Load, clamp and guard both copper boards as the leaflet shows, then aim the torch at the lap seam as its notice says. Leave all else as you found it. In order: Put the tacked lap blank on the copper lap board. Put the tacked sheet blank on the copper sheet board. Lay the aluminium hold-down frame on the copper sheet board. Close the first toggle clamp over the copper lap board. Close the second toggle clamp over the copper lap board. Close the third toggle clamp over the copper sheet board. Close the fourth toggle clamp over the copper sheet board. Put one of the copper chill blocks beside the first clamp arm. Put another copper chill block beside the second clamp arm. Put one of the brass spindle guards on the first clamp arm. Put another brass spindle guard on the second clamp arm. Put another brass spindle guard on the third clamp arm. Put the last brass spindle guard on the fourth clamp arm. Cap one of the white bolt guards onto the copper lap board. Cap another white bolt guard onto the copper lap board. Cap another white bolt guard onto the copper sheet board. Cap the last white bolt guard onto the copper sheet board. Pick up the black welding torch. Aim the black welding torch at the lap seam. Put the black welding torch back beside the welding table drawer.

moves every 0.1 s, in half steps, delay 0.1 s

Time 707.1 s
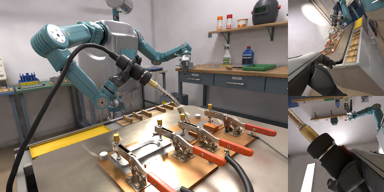C514 R492504431555427459540480589024t515527622i521566623m504567623e419483413 L572538570497598483516518597096t515512623i521394624m504394625e527513643

hold
Rt497519496m500492498
hold
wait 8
R493476512
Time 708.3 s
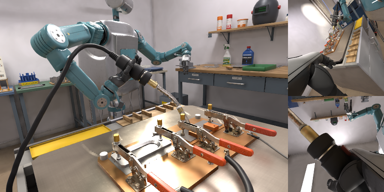C514 R492504432555427459540480589025t515527622i521566623m504566623e419483413 L572538570497598483516518597096t515512623i521394624m504394625e527513643

R485460523
R479452523
R475456513506500500500
R471460483524502497500
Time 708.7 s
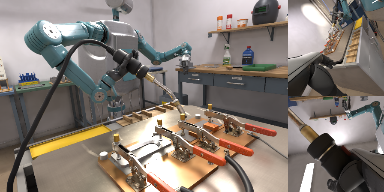C514 R489497435555427458540479589025t515527622i521566623m504566623e413480414 L572538570497598483516518597096t515512623i521394624m504394625e527513643

R466468454542502492500
R459478436555500491500
R453492430558498493500
R449510427560494495500
